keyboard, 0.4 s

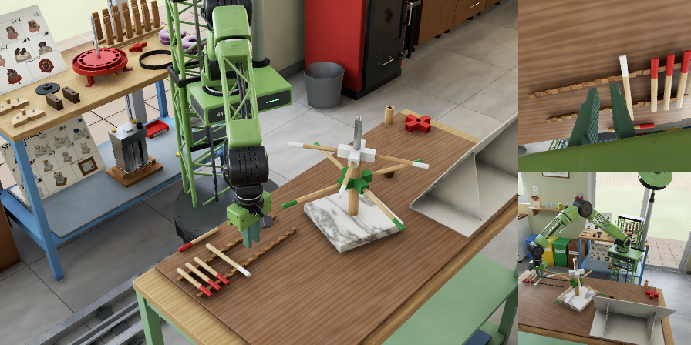R -57 1066 1185, 0 100 0, -70 0 -72, 18. Base. Camera 1972, -2 58 81, 100 4 0

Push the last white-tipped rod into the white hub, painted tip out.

> a5 f6 q1
